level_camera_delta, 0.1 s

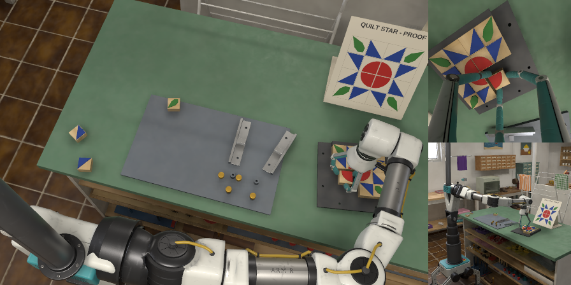R 404 1302 464, -1 100 -1, -91 -1 -41, 41, tips 0 -28 199, 21 12 198, -25 14 199. Base. Camera 1333, 0 91 41, 100 0 0

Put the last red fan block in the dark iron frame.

R500501500500500500504t500498500i502501500m498501500 B500500500
